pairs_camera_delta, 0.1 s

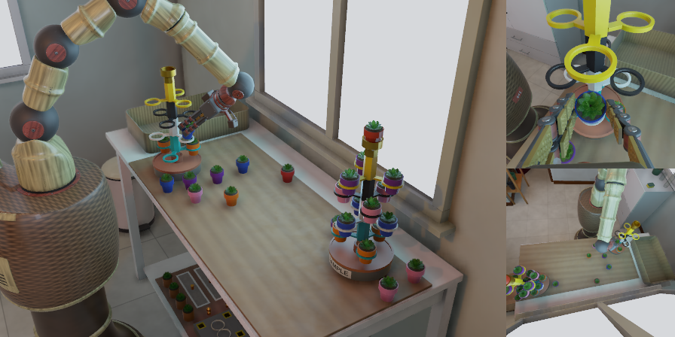R -210 -146 1809, -62 37 69, 53 -45 72, 46. Base. Camera 992, -2 -87 -50

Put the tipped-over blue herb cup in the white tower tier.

position x=-3 y=+5 z=+6 rotation rx=+0.0 ry=+0.0 rz=+0.1 grip=-3 | base forward=+0 left=+0 turn_left=+0.0
